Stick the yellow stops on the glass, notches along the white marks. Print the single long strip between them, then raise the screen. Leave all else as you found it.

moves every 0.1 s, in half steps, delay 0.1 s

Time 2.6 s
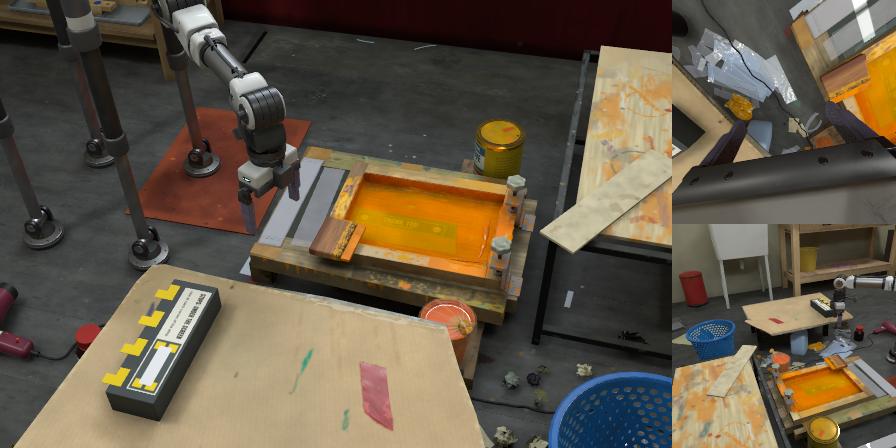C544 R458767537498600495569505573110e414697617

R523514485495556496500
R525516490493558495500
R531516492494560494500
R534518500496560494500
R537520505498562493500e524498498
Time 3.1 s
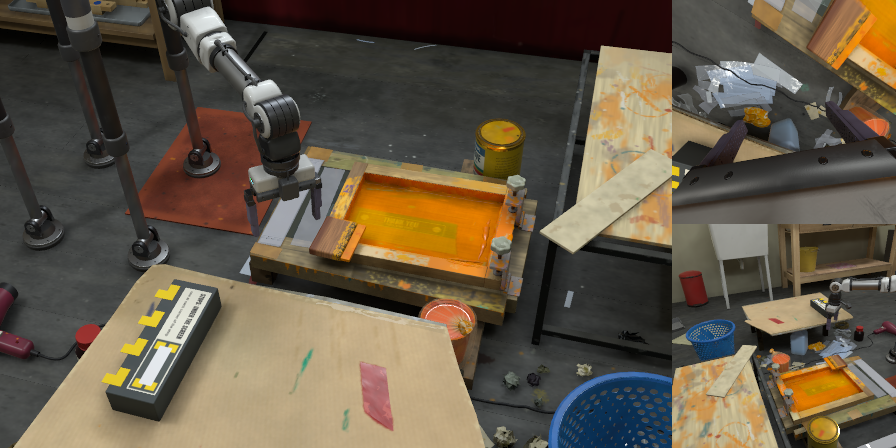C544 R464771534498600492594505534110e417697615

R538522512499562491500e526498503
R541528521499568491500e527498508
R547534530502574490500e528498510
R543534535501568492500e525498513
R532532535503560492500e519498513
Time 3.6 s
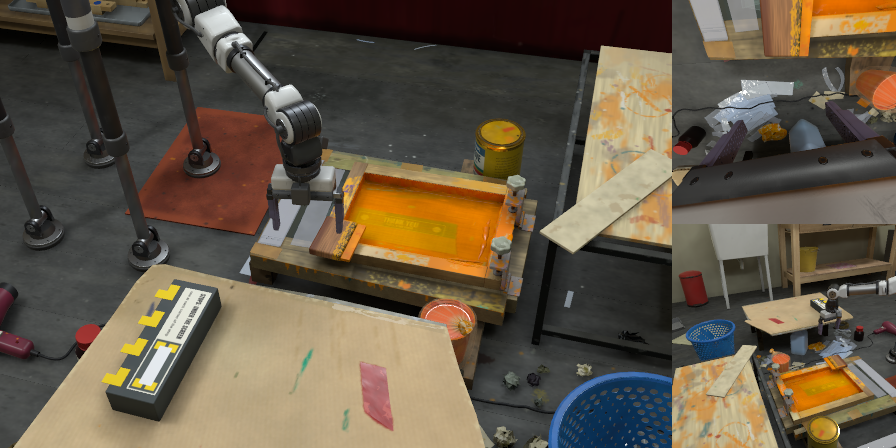C544 R474778539500600492597498476110e424696616

R533532544505556493500e518498515
R528534546504554495500e515498516
R526532550506552496500e515500518
R521532548505548498500e512500519
R516532549505544498500e510500519
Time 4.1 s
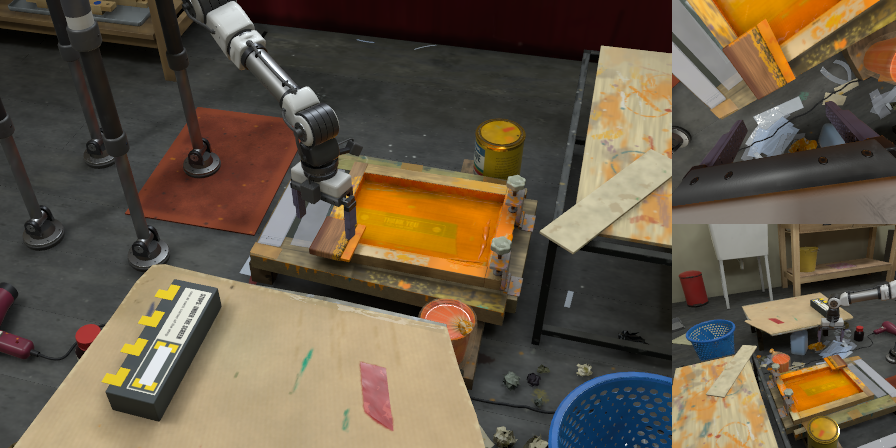C544 R481786550501600495576496435110e428696620

R514530550504540499500e508498518
R511526546504536499500e506498517
R506524541504530499500e503498514
R504520536504526499500e502500511
R502516530504520499500e503500510
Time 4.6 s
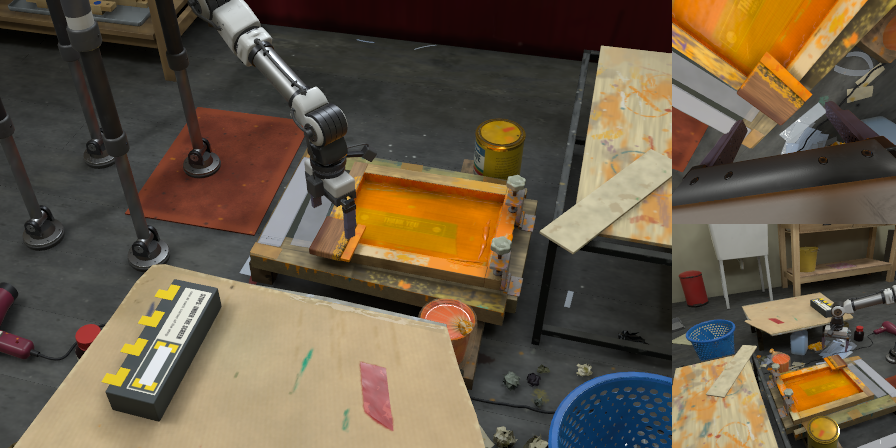C544 R483793561500600498553498415110e430696624

R500512523504516501500e503500510
R501508515502510501500
R502504507
R501502503
hold
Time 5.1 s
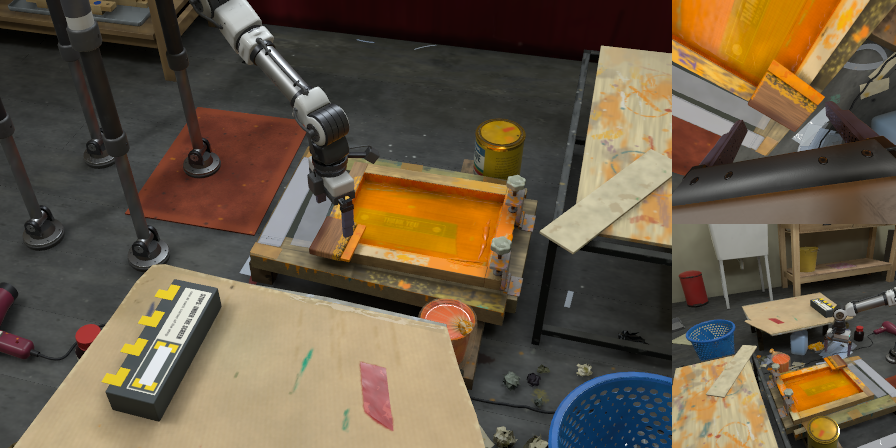C544 R484795565500600500547500411110e430696625

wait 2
Re512496509
Re536490524
Re559482536
R500500500e574476537
Re578470531
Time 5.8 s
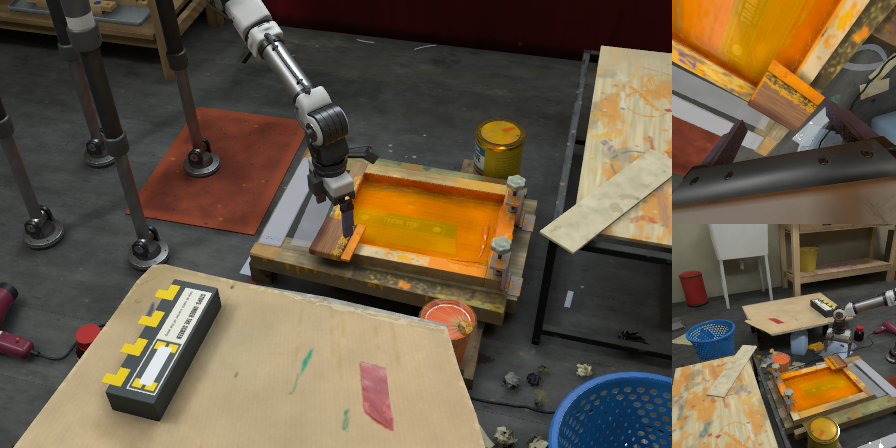C544 R484795565500600500547500412110e440692631

R499500497e579466522
Re577462515
Re578460507
R500498500e577456500
R498498499499502502500e576452491
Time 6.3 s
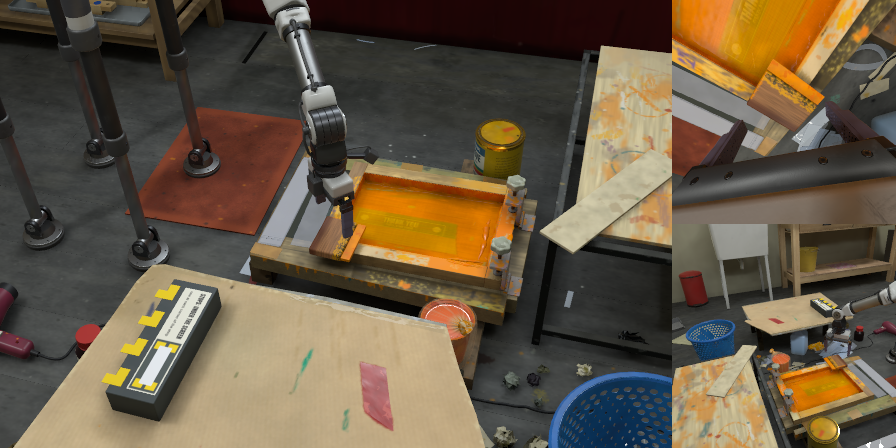C544 R484795564501600500547500412110e460683634

Re573450482
Re570450472
Re564450466
Re545462470
hold
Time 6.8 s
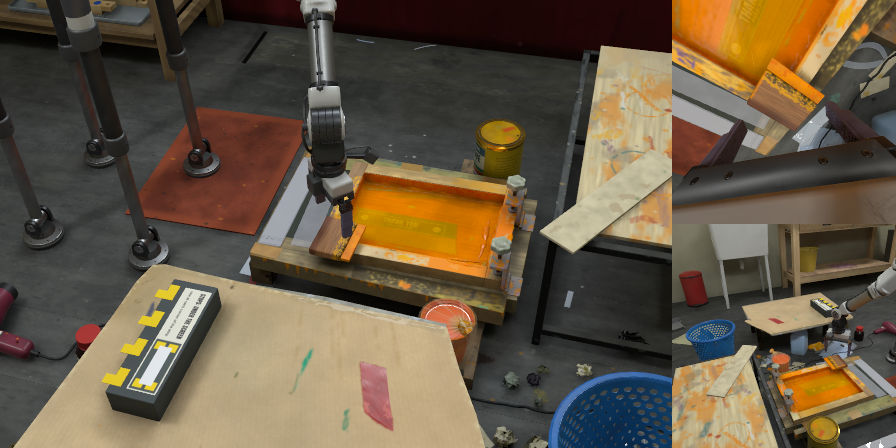C544 R484795565500600500546500411110e474673629

hold
hold
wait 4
Re505502504
Re508506507
Re509508510
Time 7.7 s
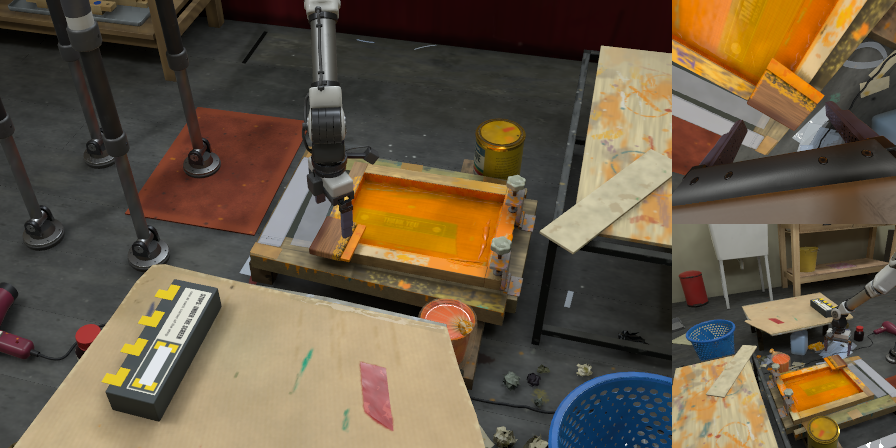C544 R483795565500600500546500411110e477671628

Re509508510
R502498501e509508510
R500498500e509510512
Re510512512
Re512514513
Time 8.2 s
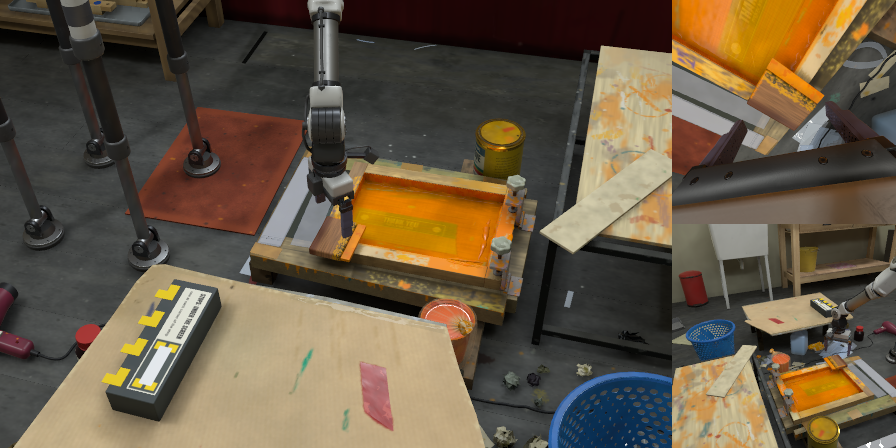C544 R484794564500600500546500411110e479674630

Re512514515
Re512516515
Re514516516
Re514518516
Re514518516
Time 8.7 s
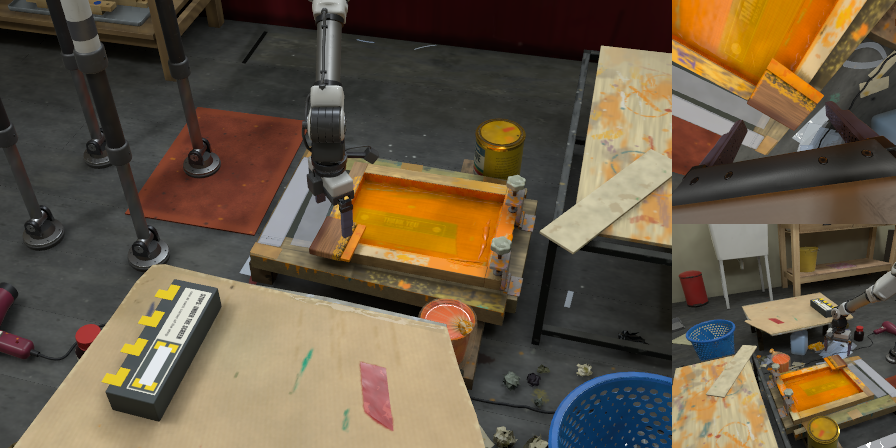C544 R484794564500600500546500411110e482677633

Re514518516
Re514520516
Re514522516
Re513522517
Re514522516
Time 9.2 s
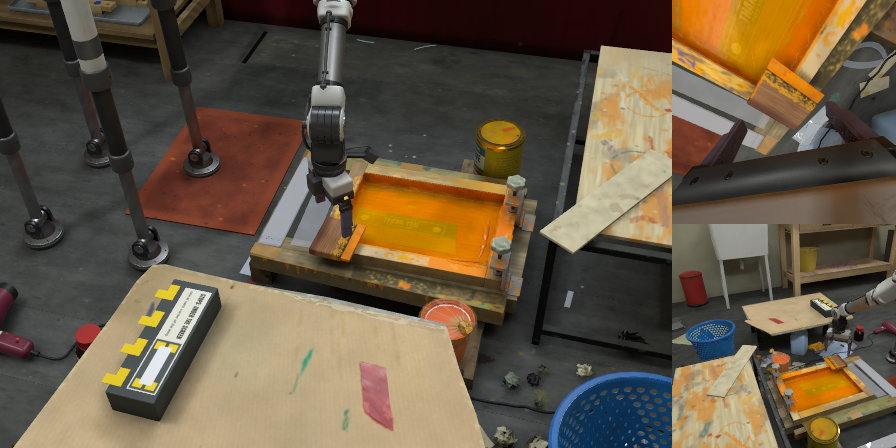C544 R484795564500600500546500411110e486683638

Re512522515
Re512522515
Re512522515
Re512522513
Re510522512
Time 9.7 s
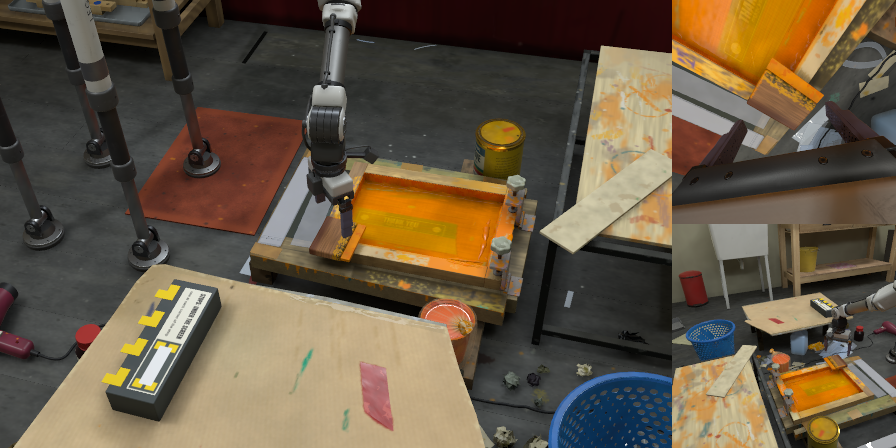C544 R484794564500600500546500411110e489688642

Re509522512
Re509522512
R499500502e509522512
Re509522512
Re509522510
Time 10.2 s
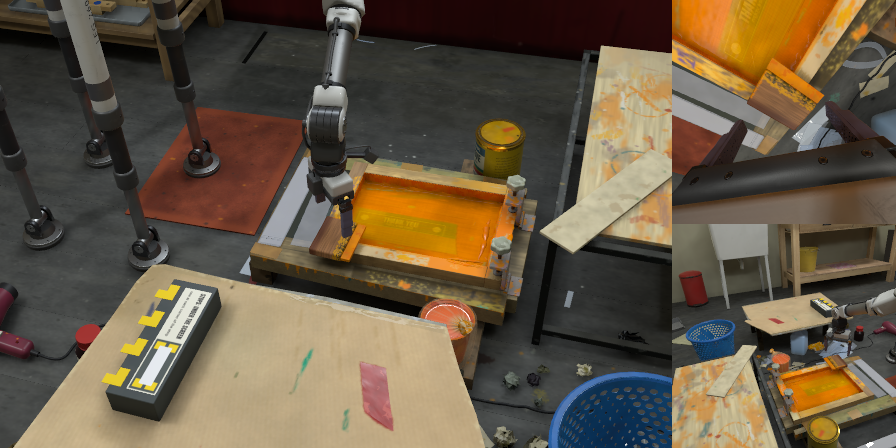C544 R484794565500600500546500411110e491694645

Re509522510
Re507524509
Re507522509
Re508522507
Re508524507
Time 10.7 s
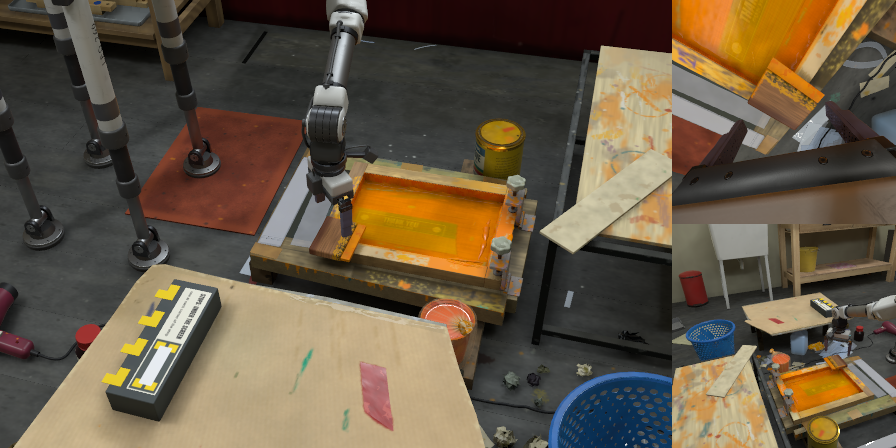C544 R484794565500600500546500411110e493699647

Re505526508
Re506524506
Re506522506
Re506522506
R500502500e504524506
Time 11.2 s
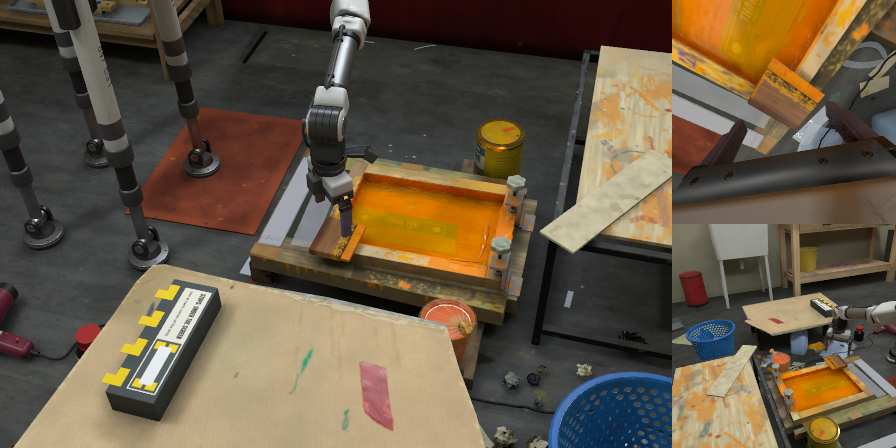C544 R484794564500600500546500411110e494704649

Re504522506
Re505520504
Re503516503
Re503516503
R500500500e501514503
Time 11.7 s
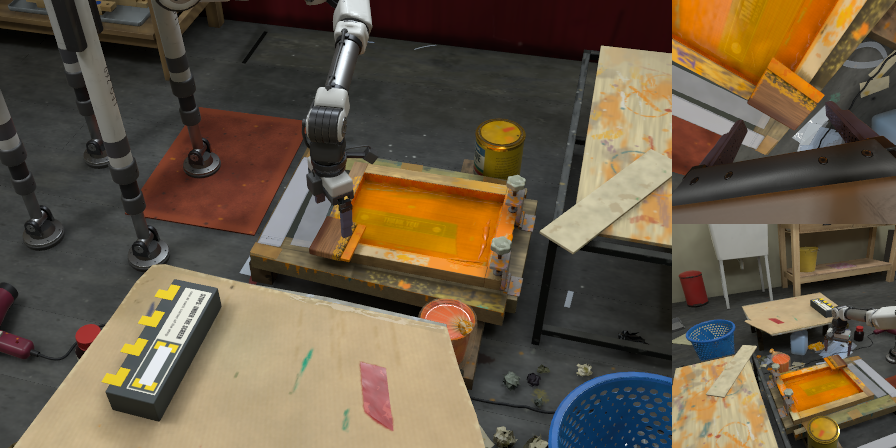C544 R484795564500600500546500411110e495709651

Re501516503
Re502512501
hold
Re502508501
hold
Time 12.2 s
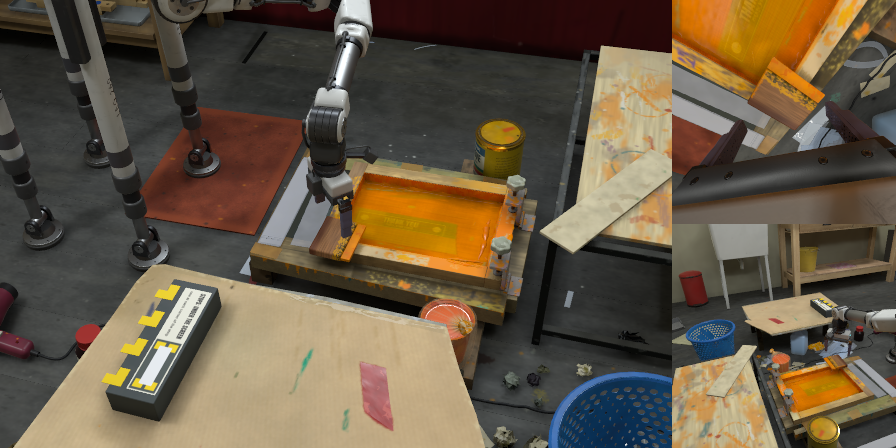C544 R484794564500600500546500411110e496712651

Re500512500
R500500500
hold
hold
hold
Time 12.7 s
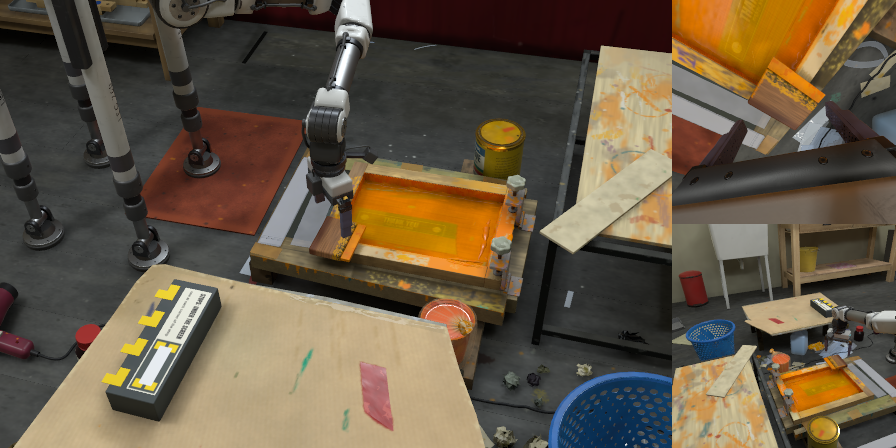C544 R484794565500600500546500411110e496714652

hold
R500502500501504496500
R503504499502508490500
R503508499502514482500
R504510499505520474500
R506512500508528467500
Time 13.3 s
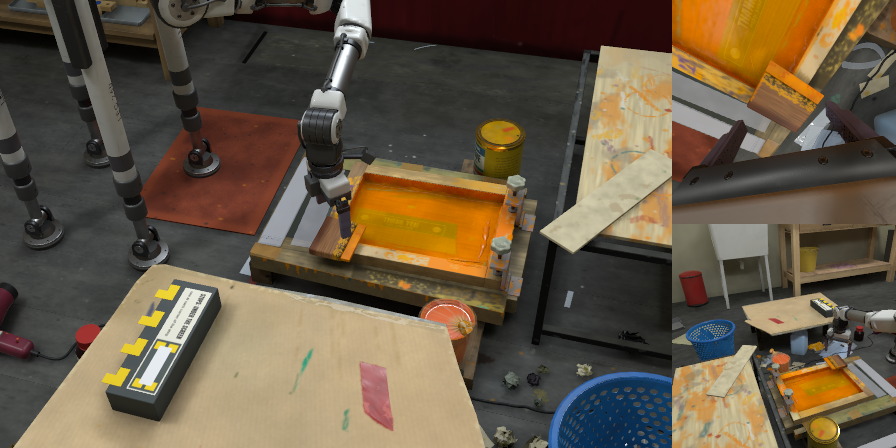C544 R484796564508600501540497408110e497712649

R509512499507532462500
R510512497506532460500
R510512497506532460500
R508512495508534460500
R506512496508534460500
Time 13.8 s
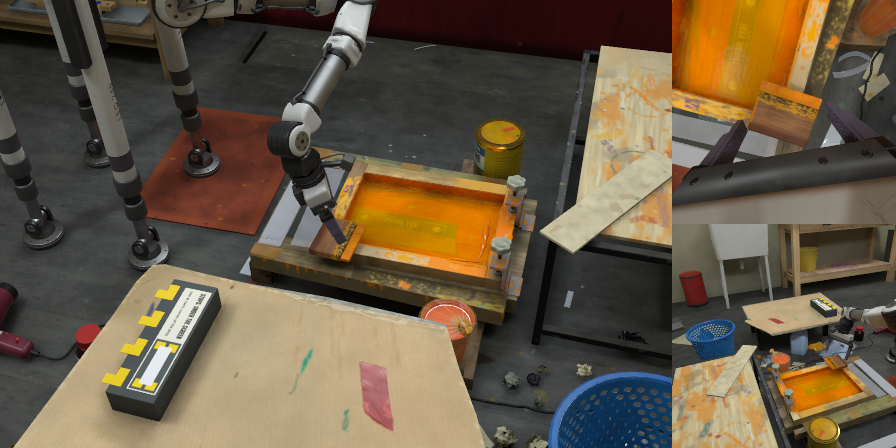C544 R486799564541591500512494401110e500709637

R506510496508532460500
R506508496506532460500
R506508494506532460500
R505508493508532460500
R505508493507530464500
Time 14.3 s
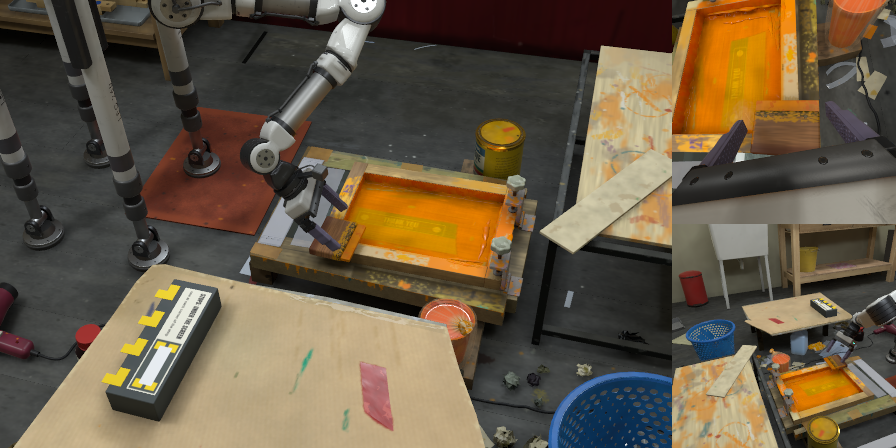C544 R488801563568572489482501402110e501710622

R502506494505526468500
R501504496504518478500
R501504496503512486500
hold
hold
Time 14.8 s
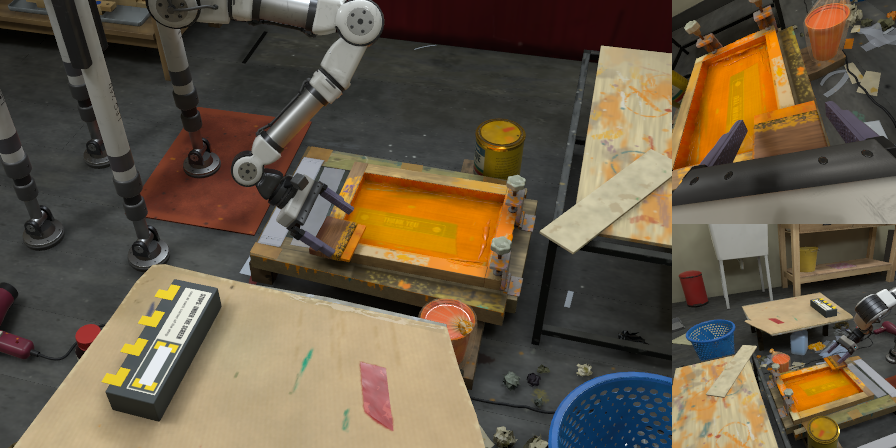C544 R488802561579557478466511406110e501712614

hold
R500510500
R500518500501500498500
R502520505503500499500
R503516510504500499500e498516510
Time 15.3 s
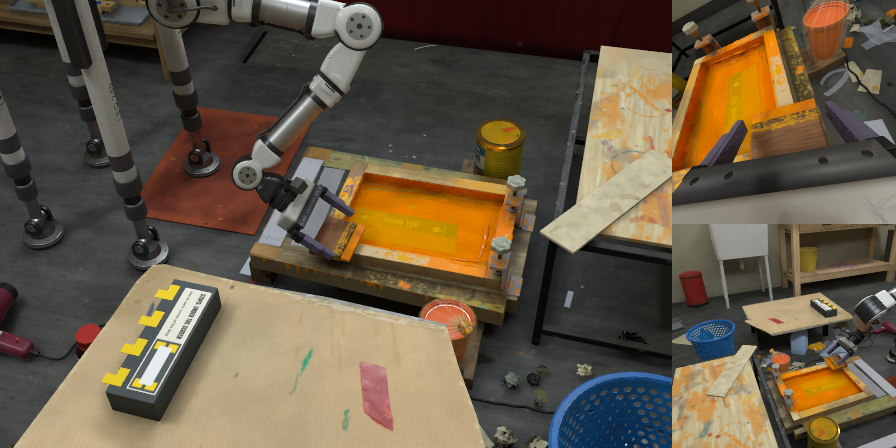C544 R488804561579557478466511407110e500713614

R505512510e498518523
R503508510498500499500e498520533
R504508508493500502500e496522545
R502514507488500504500e493530559
R501516503485500507500e491532567
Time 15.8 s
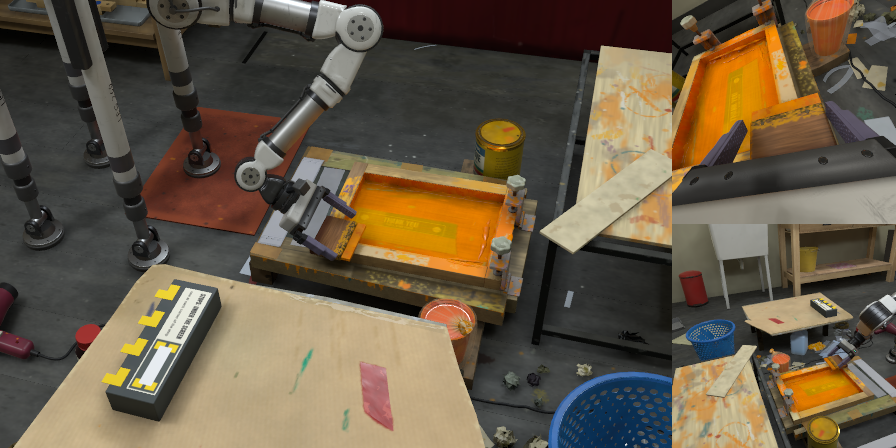C544 R489807564579557477466510406110e500718620

R500512500483500506500e488530562
R500506500e492518540
hold
hold
R500502500500500500485
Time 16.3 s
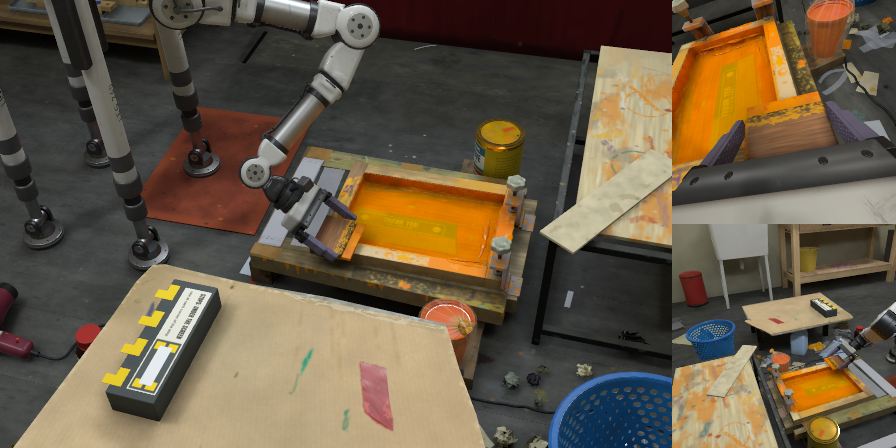C544 R489809564577557472466500406110e498723631

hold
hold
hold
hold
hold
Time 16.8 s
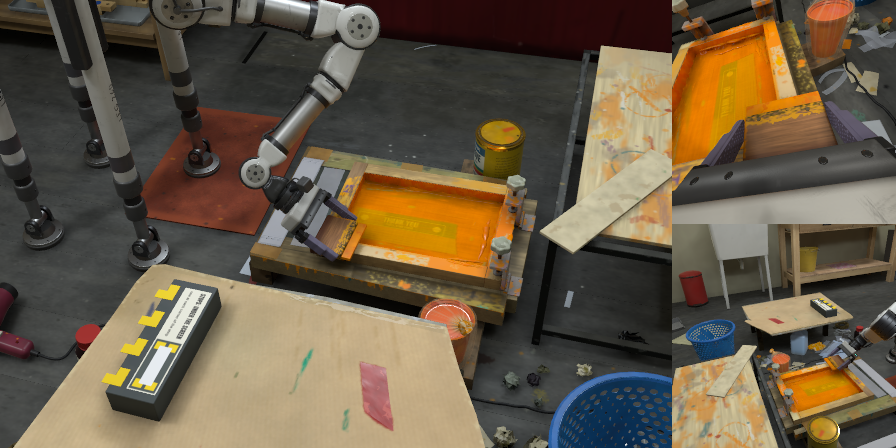C544 R489809564577557472466500406107e498724631

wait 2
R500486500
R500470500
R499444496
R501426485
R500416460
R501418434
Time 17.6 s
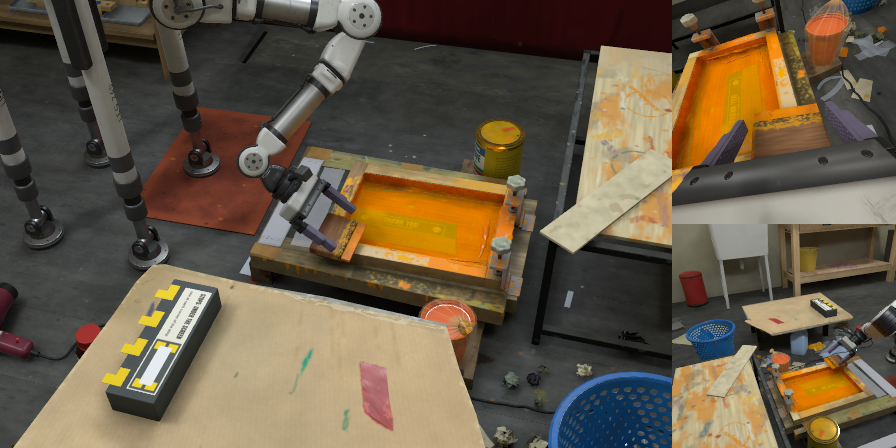C544 R489800563577558472466500406108e499718633

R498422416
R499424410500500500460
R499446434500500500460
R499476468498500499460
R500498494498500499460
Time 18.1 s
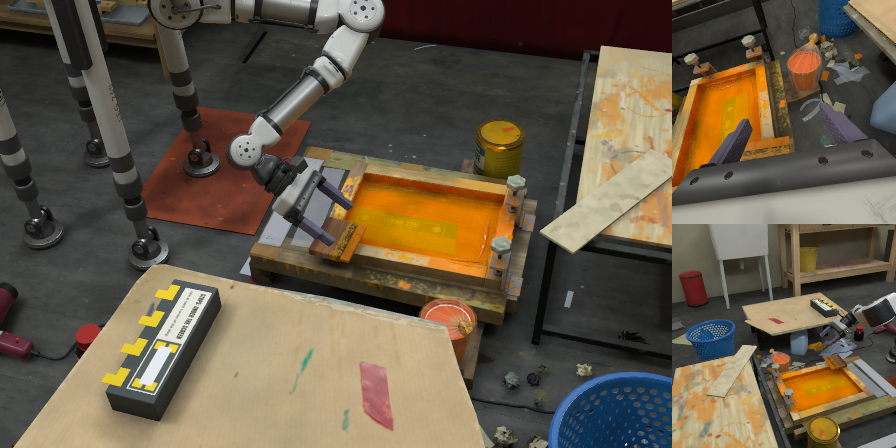C544 R489781544577558473466500406095e501713622

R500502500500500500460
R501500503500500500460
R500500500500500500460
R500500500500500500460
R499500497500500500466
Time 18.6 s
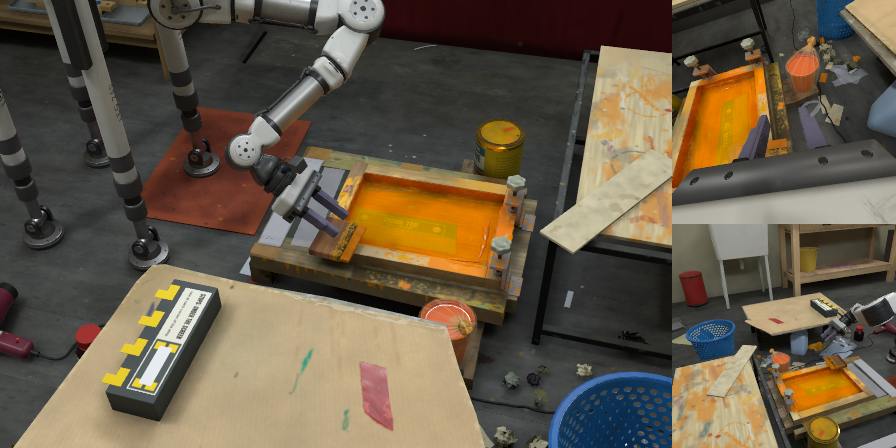C544 R489781544577558472466500406027e501713621

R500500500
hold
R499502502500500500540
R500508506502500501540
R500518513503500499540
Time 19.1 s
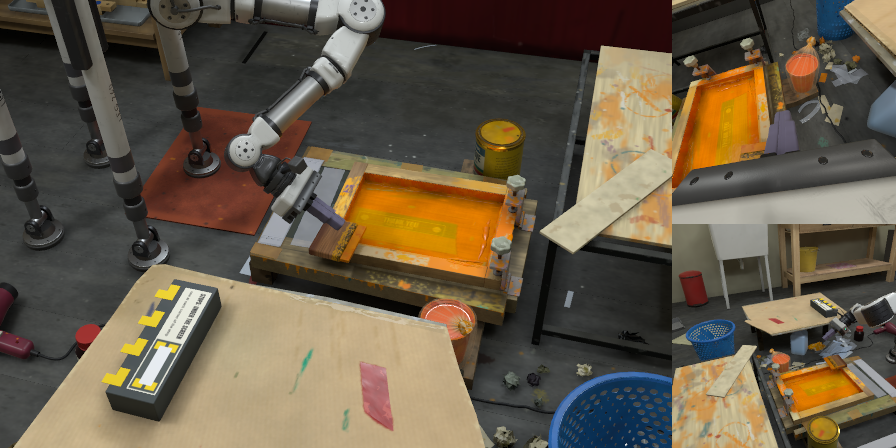C544 R489781544577558472466500406000e501713622

R500528523505502498540
R498538529505502498540
R498542533505502498540
R498544533505502498540
R498542533505502498540
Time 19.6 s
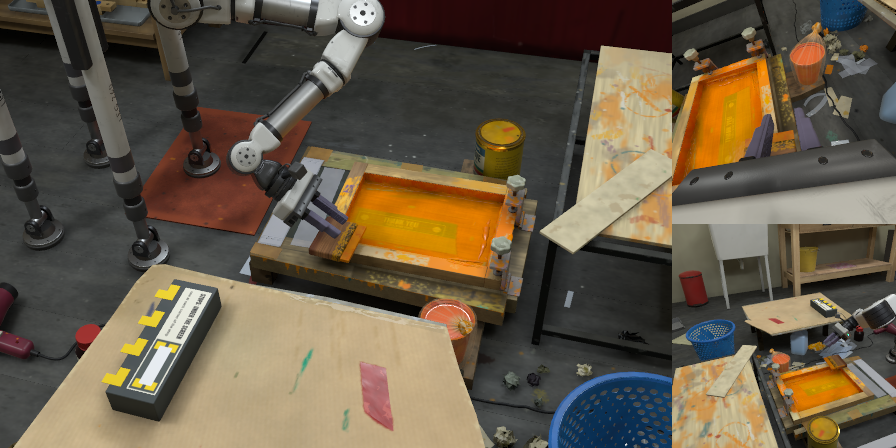C544 R489789550578557474465504406045e500716624

R499542532507502498540
R499542532507502498540
R498542533505502498529
R498536529504500499500
R499528521504500499500
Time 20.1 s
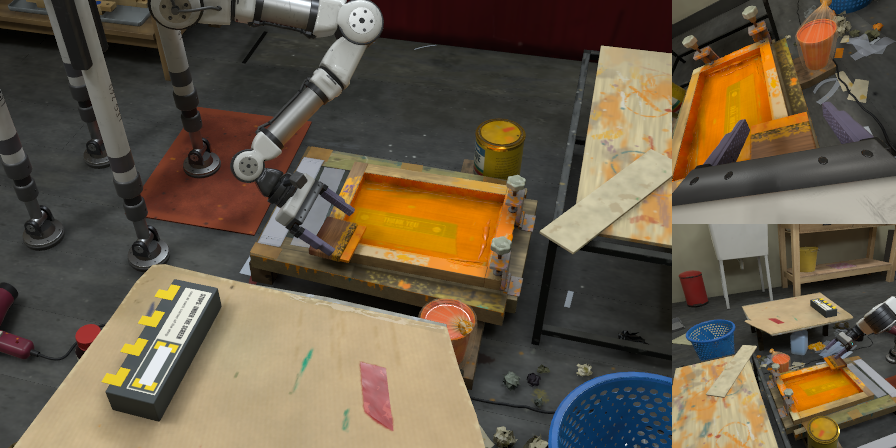C544 R488799558578557475464509407109e500719625

R500514511
R501506504
hold
hold
hold
R499508502
